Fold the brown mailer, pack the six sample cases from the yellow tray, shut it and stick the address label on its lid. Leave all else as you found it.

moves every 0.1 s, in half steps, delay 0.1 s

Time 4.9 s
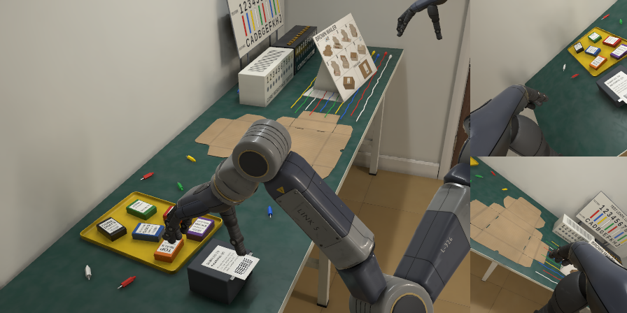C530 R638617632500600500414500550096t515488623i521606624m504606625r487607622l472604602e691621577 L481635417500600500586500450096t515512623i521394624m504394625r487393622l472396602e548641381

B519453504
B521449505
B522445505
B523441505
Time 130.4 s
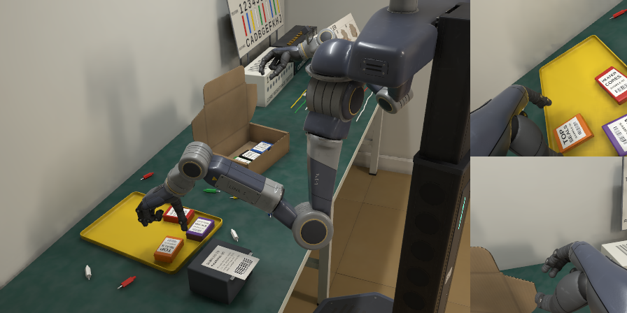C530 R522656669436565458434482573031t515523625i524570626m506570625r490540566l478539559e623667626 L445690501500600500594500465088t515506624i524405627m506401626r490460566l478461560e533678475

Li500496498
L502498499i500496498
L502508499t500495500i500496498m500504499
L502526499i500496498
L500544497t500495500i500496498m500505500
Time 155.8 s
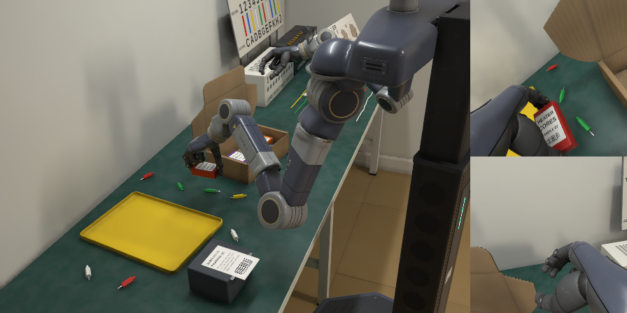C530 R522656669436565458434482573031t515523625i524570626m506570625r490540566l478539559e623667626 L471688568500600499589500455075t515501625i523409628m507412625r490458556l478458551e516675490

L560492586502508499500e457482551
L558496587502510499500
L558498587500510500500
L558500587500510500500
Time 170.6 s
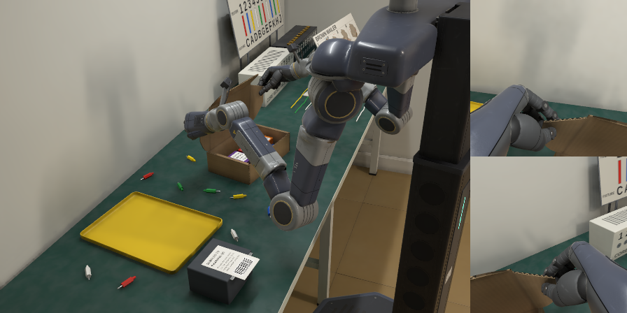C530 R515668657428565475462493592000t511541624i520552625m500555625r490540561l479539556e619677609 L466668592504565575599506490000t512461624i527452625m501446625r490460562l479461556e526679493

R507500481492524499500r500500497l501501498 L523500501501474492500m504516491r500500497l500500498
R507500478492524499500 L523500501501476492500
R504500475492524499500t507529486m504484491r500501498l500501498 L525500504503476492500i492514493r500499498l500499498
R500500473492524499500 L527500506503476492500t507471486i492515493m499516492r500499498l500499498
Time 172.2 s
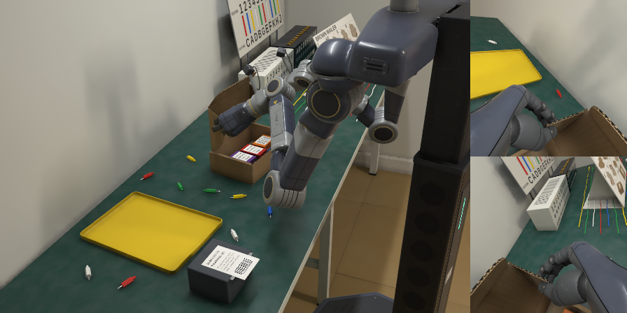C530 R516669644422560520537518591000t517540624i528552625m509554624r490542556l478542550e609680600 L480669595459559570577482561000t514460624i523448626m507447624r490457556l478458551e521677511

R498516464496488511500 L527522506509510498500
R513528460504488510500 L536534492508510503500
R520540456505490512500t503529486i492480491m498485492 L541546486507508508500t505470486i496518492
R521548457505490512500 L542554484508506509500
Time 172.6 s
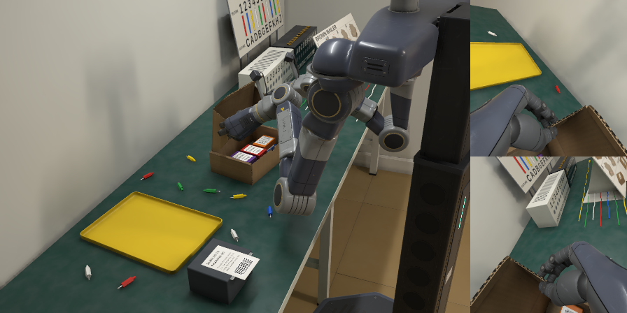C530 R520673639416551520534520592000t516541624i526555626m505556626r490543556l478542550e617683583 L486672593457551575579480558000t514460624i524447626m506446624r490457556l478458551e531681504

R519558462506490510500 L538562488508506509500
R519562470506494510500i496477490m502483491 L532566491507508508500
R516564478504494510500t504527487i498478491 L524566495505508506500
R508558485502494509500 L518562500504506505500i492516493m499514493
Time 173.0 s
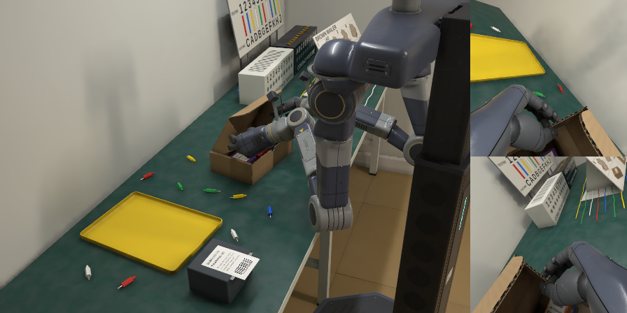C530 R525682634412543523532515594000t517542624i524557627m507557626r490543556l478542550e624680560 L491681588454541578581483557000t515461624i528448626m506446625r490457556l478458551e547683494

R501544489501494507500t500528487i496478490m495484492 L513554502501506504500
R496534490500494506500 L508544503500506503500
R494522490 L504528505t505471486i498520491m499515492
R493510492497494500500t503529486m503485491 L501518504
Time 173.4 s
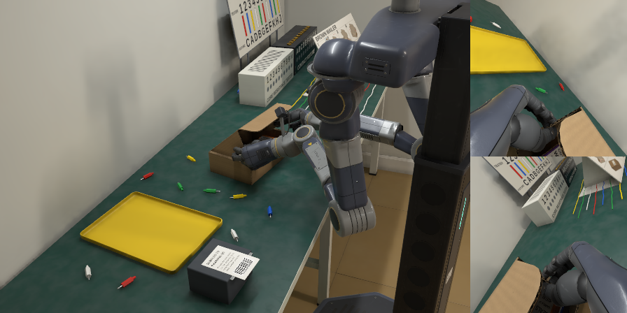C530 R528689633410537524531514594000t515541624i522555626m501554625r490543556l478542550e626675548 L493688587452536580582486556000t513460624i520446626m506446625r490457556l478458551e559682488

hold
hold
Lt503478491i499516494m499511494
L501510504t501492497i500505498m500504498
Rt501529486m504485491 L503510503t499501500i498499500m500499500
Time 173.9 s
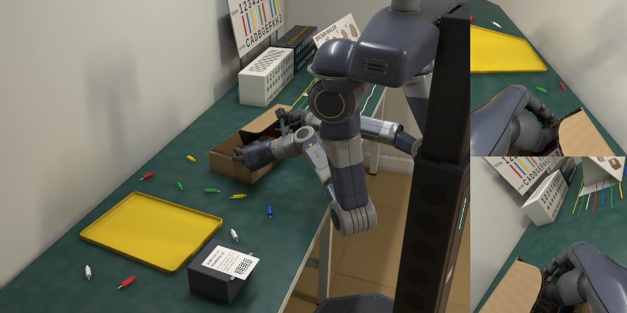C530 R528689633410537523530514594000t515541624i522555626m501554625r490543556l478542550e626675548 L493689587452536580582486556000t514460624i523447626m506446625r490457556l478458551e559681488

Lt498502500i496498500m500497500
R505502496 L504506502t499503500i499497500m500496500
R514500498497492500500t500529486m499487493 L505500496t499504500i499496500m500496500
R510500496 L511492482t500512500i500487499m500489500r500502503l500502504
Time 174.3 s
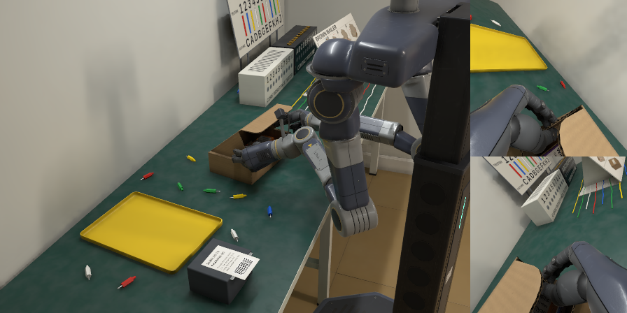C530 R528690633410537523530514594000t516540624i522554626m507555625r490543556l478542550e627674547 L494690587454538580582485555005t514463624i521443627m507443625r490457556l478458551e560681488

L518486469498504501500t501519500i500474498m500482500r500502506l500501503
L516486457493508504500t501520500i501482498m500481500r500501504l501502506
L509488450487514509500t501513500i502488499r500500502l500500503
L505486448482520513500i502498500r500500502l500500503
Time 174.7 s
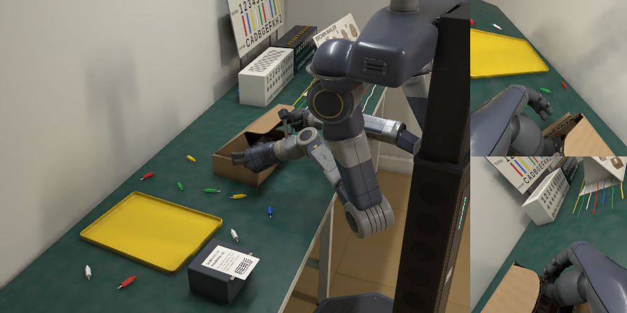C530 R529689633410537521528515595000t515541624i522553626m506554625r490543556l478542550e628674548 L496687581456540581584487552042t515481624i522422625m507426625r490459561l478460555e570678483

L500486452479522516500l500500502
L497484463478524517500r500500502
L499480477479524516500r500500502
L498474489479522516500r500500502l501500501
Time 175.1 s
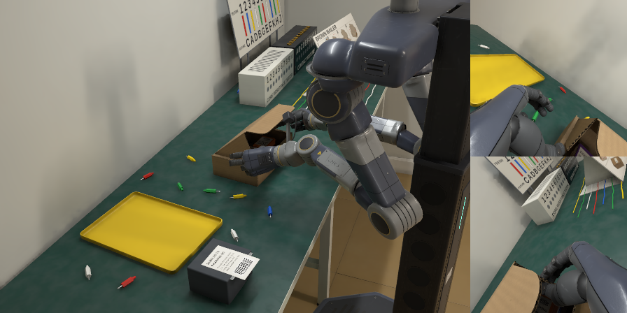C530 R529689633410537521528515595000t515541624i522553626m506554625r490543556l478542550e628674548 L497685571465548581593504538052t515487624i524420625m507420625r490459563l478460558e580671474

L495472497479522516500r500500502
L496472501479522516500
L496470501478522514500r500501501l500501501
L496470501476522515500r500501501
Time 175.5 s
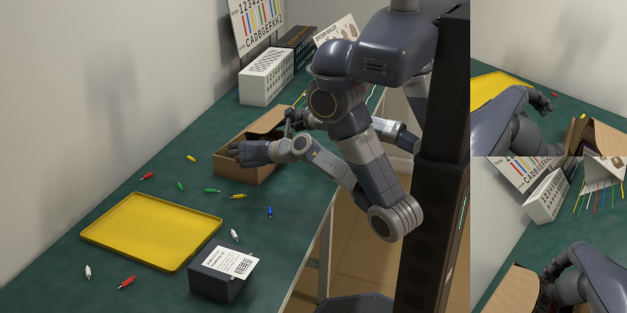C530 R529689633410537521528515595000t515541624i522553626m506554625r490543556l478542550e628674548 L496679570473557578596520519052t515487624i524420625m507420625r490459565l479460559e578671470

L496470501478524517500
L496470501479524516500
L496472501478522514500
Rt500529486i497482491 L496472501478522517500
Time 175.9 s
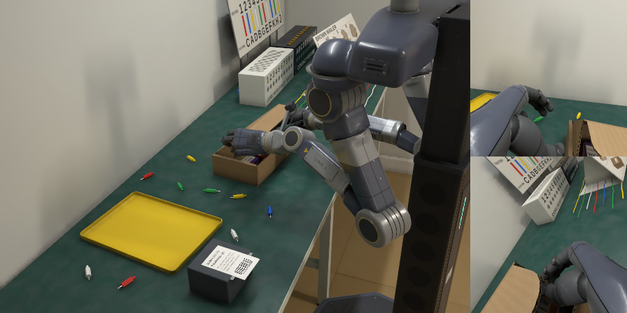C530 R529689633410537521528515595000t515541624i522553626m506554625r490543556l478542550e628674548 L495673570479566572594533498052t515487624i524420625m507420625r490460566l478461560e571673469

L498470501478524517500
L501472507478524514500
L506474516479524516500
L515476526479524516500
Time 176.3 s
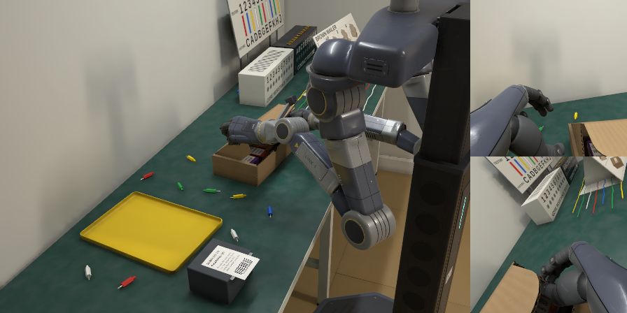C530 R530690633410538521528515595000t516540624i526553625m507554625r490543556l478542550e628674548 L495667570482575563587542475052t515487624i524420625m507420625r490460566l478461560e563677472

L523478536478522517500
L527482543478522517500
L529484549478522514500
Rm499488494 L531482550478524514500
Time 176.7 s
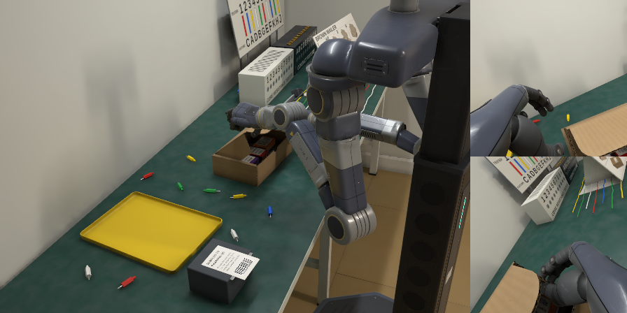C530 R530690633410538521528515595000t516540624i526552625m507554625r490543556l478542550e628674548 L499663578483583553575546453052t515487624i524420625m507420625r490460566l478461560e555681482

L531482550479524516500
L531484550479522516500
L532484552478522514500
L533490553482520513500
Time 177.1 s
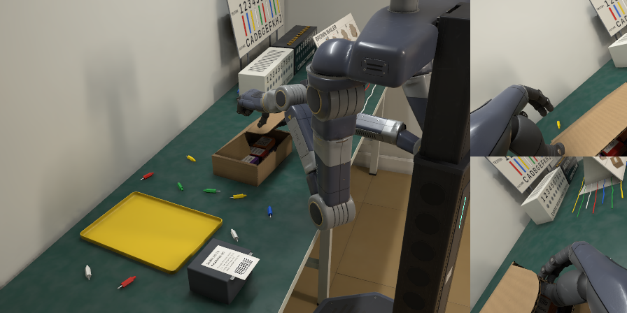C530 R530690633410538520528515595000t516540624i526552625m508554625r490543556l478542550e628674548 L505660589481589542560544433052t515487624i524420625m507420625r490460566l478461560e548683499

L531500553487516509500
Ri493482491m498489495 L527510546491510505500
L520514535
L514510519
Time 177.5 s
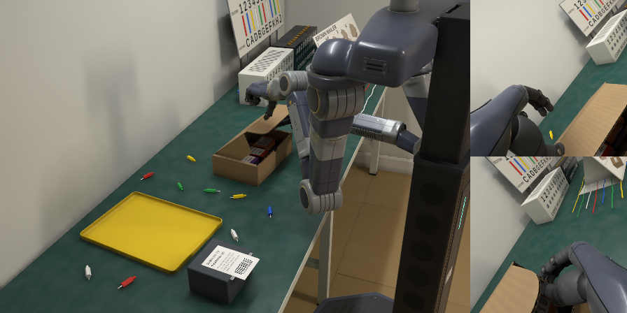C530 R530690633410538520528515595000t516540624i525552625m508554625r490543556l478542550e628674548 L512660600479592534548540422052t515487624i524420625m507420625r490460566l478461560e544682511

hold
hold
hold
hold
hold
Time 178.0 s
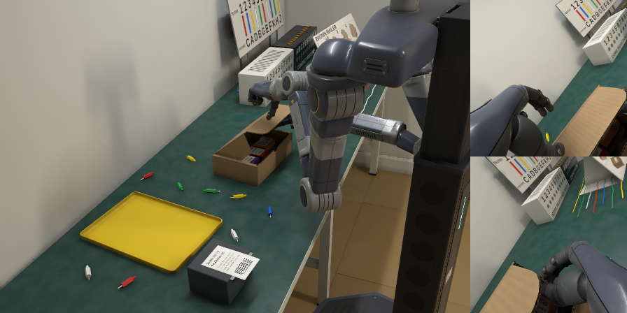C530 R529690633410538520528515595000t516540624i524553625m508554625r490543556l478542550e628674548 L513661603479592534548540422052t515487624i524420625m507420625r490460566l478461560e544682512

L499498498
hold
L500500497
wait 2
R503500497t500522491i496486494m498491496 L506508495500494500500
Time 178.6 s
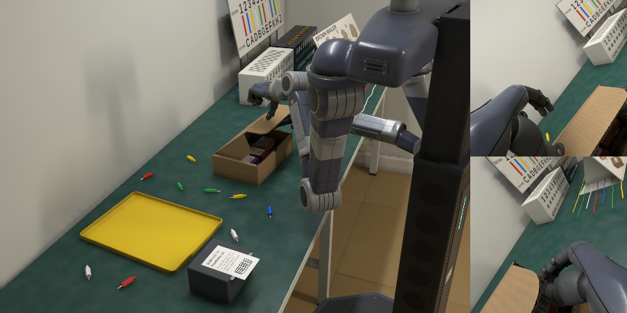C530 R529690633410538520528515595000t516540624i524553625m508554625r490543556l478542550e628674548 L513661603479592534548540422052t515487624i524420625m507420625r490460566l478461560e544682512

Rt500508497i499495498m499497498 L512516489500490500500
R505500496t500499500i500501500m500501500 L516520488501490502500
Rt500498500i501502500m501502500 L515518490501490502500
R506496498t500497500i500503500m501503500
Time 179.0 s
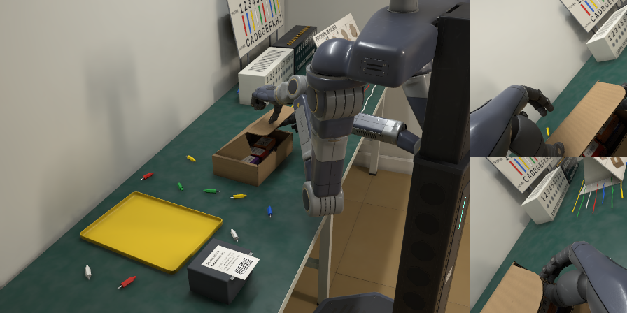C530 R530690633410538520528515595001t516539625i524555626m508556625r490543556l478542550e629674547 L515665601476591533553541426051t515486624i524420625m507420625r490460566l478461560e545682508

R509494498t500496500i500504500m500504500 L503504497
R523488496t499488500i500512500m499511500r500499502l500498504 L502502499
R539484495502498499500t499487500i500513500m499512500r500498506l500499503
R549486505507490496500m499509500r500499504l501498506 Lt500502500
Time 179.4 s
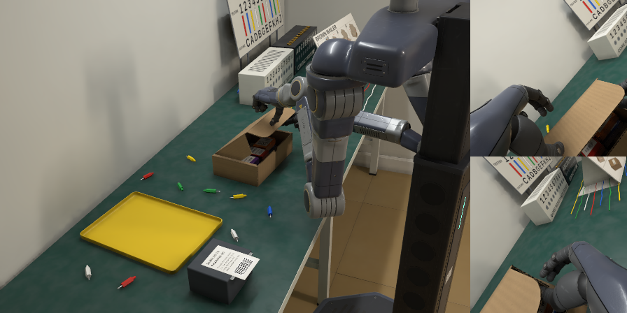C530 R534688632410538520527515595017t515531625i524563626m508564625r490542557l478541552e630673546 L516666600476591533554541426051t515486624i524420625m507420625r490460566l478461560e546682507

R556488518513480494500l500499502
R550488530516474491500t500499500r500500502l500500502
R534486539518472490500m499500500l500500502e562504576 Lt500503500
R503480546518472490500e530516586 Lt500503501
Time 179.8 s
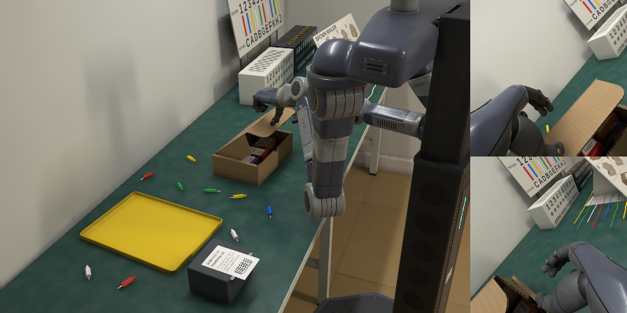C530 R544686636410542509512504599031t515524625i524570626m507570625r490541562l478540556e644670552 L516666600476591533554541426051t515486624i524420625m507420625r490460566l478461560e546682507

R473478548518474490500r500500502e494526587
R450476549519474488500l500500502e463534585
R439476551519474488500r500500502e431540573
R440476547518474490500r500500502
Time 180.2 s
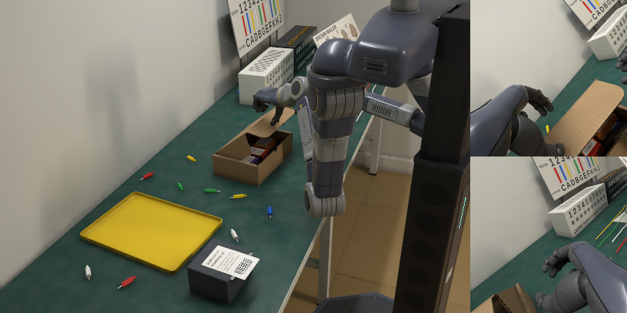C530 R537681647413549496490491599031t515524625i524570626m506570625r490541564l478540559e645676571 L516666600476591532554541426052t515487625i524420625m507420625r490460566l478461560e546682507

R446480542516478491500l501499501
R451482535515480492500r500499501
R450486528515476490500 Lt500501499
R449488521519472488500
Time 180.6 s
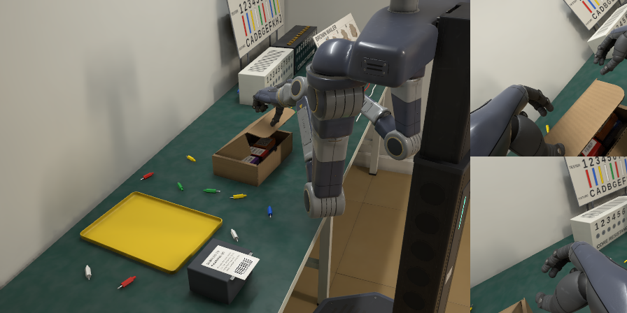C530 R525678656418555486472481594031t515524625i524570626m506570625r490541566l479539560e618683576 L516666600476591532554541426053t515488625i524420625m507420625r490460566l478461560e546683507

R454492508520470490500 Lt500500499
R460498497520472490500
R465500491519472488500
R465502488519472488500
